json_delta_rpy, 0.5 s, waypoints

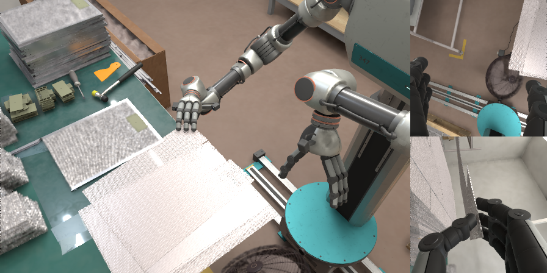R 599 -293 242, 61 76 20, -13 -16 98, 0, tips 0 -10 144, 23 3 146, 0 3 146, -23 3 146. L 503 97 334, 38 34 -86, 18 -94 -29, 126, tips 0 76 145, 23 -74 147, 0 -74 147, -23 -74 147. Base. Camera 970 340 1051, -37 -54 -76, -82 57 0

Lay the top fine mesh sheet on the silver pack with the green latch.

{"right": {"position": {"x": -0.6, "y": -1.6, "z": 0.0}, "rotation": {"roll": 0.3, "pitch": -0.3, "yaw": 0.0}, "thumb": {"thumb_x": 0.0, "thumb_y": 23.8, "thumb_z": -14.1}, "index": {"index_x": 0.0, "index_y": -14.6, "index_z": -7.7}, "middle": {"middle_x": 0.0, "middle_y": -14.3, "middle_z": -7.7}, "ring": {"ring_x": 0.0, "ring_y": -13.9, "ring_z": -7.6}}, "left": {"position": {"x": 0.0, "y": -2.2, "z": 0.2}, "rotation": {"roll": 0.1, "pitch": 0.0, "yaw": 0.0}, "thumb": {"thumb_x": 0.0, "thumb_y": 0.0, "thumb_z": -0.4}}, "base": {"forward": -0.1, "left": -90.3, "turn_left": -0.1}}
